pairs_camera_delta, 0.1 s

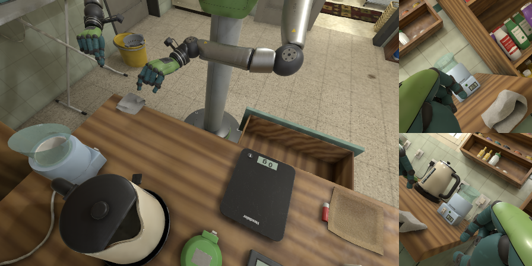R -380 -275 696, 10 96 26, 14 25 -96, 7, tips 15 31 124, 16 63 125, 6 44 74, -10 40 66, -21 39 60. L -188 -162 660, -48 80 36, 53 -7 85, 37, tips 15 -11 125, 15 -82 126, 6 -43 74, -10 -40 66, -21 -39 59. Camera 1388, 2 -55 -83

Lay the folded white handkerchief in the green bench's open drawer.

R: thumb thumb_x=+0 thumb_y=-1 thumb_z=+0 index index_x=-1 index_y=+1 index_z=+0 middle middle_x=+0 middle_y=+0 middle_z=+0 ring ring_x=+0 ring_y=+0 ring_z=-1 little little_x=-1 little_y=+0 little_z=+0 | L: position x=-3 y=-1 z=+31 rotation rx=-8.8 ry=-8.2 rz=+4.0 grip=+1 thumb thumb_x=+1 thumb_y=+0 thumb_z=+0 index index_x=+0 index_y=+0 index_z=+0 middle middle_x=+0 middle_y=+0 middle_z=+0 ring ring_x=+0 ring_y=+0 ring_z=-1 little little_x=+0 little_y=+0 little_z=+0
